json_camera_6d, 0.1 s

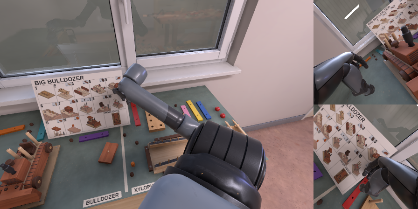R -153 -22 738, -1 73 68, -55 -57 60, 24, tips 17 27 123, 25 67 125, 6 67 125, -13 40 66. L -651 260 475, -8 48 87, 24 86 -45, 35, tips 17 -11 123, 27 -81 125, 6 -44 75, -13 -41 67. Base. Head -58 42. Camera 637, 0 -74 -67
{"right": {"position": [-0.153, -0.022, 0.738], "rotation": [-0.833, 0.370, -0.412, -0.554, -0.572, 0.605], "gripper": 0.024, "thumb": [0.017, 0.027, 0.123], "index": [0.025, 0.067, 0.125], "middle": [0.006, 0.067, 0.125], "ring": [-0.013, 0.040, 0.066]}, "left": {"position": [-0.651, 0.260, 0.475], "rotation": [0.969, -0.171, 0.181, 0.236, 0.860, -0.452], "gripper": 0.035, "thumb": [0.017, -0.011, 0.123], "index": [0.027, -0.081, 0.125], "middle": [0.006, -0.044, 0.075], "ring": [-0.013, -0.041, 0.067]}, "base": [0.000, 0.000, 0.000], "head": [-1.011, 0.732]}

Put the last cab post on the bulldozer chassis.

{"right": {"position": [-0.109, -0.039, 0.764], "rotation": [-0.860, 0.346, -0.374, -0.510, -0.587, 0.629], "gripper": 0.023, "thumb": [0.017, 0.027, 0.123], "index": [0.025, 0.067, 0.125], "middle": [0.006, 0.067, 0.125], "ring": [-0.013, 0.040, 0.066]}, "left": {"position": [-0.651, 0.260, 0.475], "rotation": [0.969, -0.171, 0.181, 0.236, 0.860, -0.453], "gripper": 0.035, "thumb": [0.017, -0.010, 0.123], "index": [0.026, -0.080, 0.125], "middle": [0.006, -0.043, 0.075], "ring": [-0.013, -0.041, 0.067]}, "base": [0.000, 0.000, 0.000], "head": [-1.011, 0.732]}
